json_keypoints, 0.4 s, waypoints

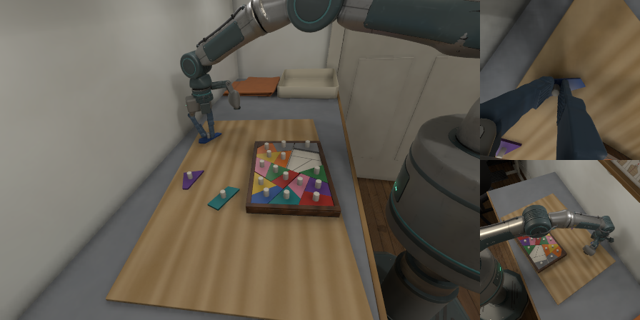R 774 108 30, -1 0 -100, -64 -77 0, 12. Base. Camera 222 606 428, 52 -62 -59, -80 -59 -8
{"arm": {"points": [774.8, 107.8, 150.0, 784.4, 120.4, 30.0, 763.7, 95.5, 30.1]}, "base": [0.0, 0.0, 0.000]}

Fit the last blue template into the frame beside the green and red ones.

{"arm": {"points": [758.6, 106.4, 194.6, 769.2, 117.0, 74.7, 748.5, 97.6, 74.6]}, "base": [0.2, -0.2, 0.000]}
